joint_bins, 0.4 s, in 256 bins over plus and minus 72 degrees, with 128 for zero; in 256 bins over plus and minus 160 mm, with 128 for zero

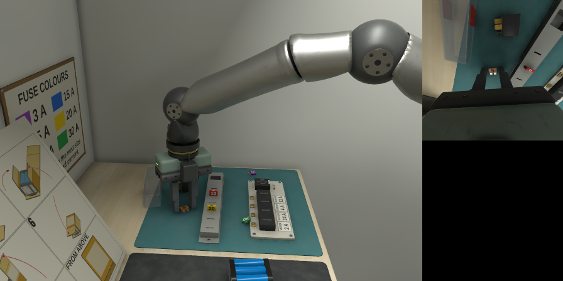R joints 7 60 -12 58 11 63 44, 708 -150 16, 0 0 -100, -89 -46 0, 28. Torso joints 512. Camera 603 585 464, 6 -93 -37, -100 -7 1

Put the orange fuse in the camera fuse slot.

128 128 128 128 128 127 128 19 128
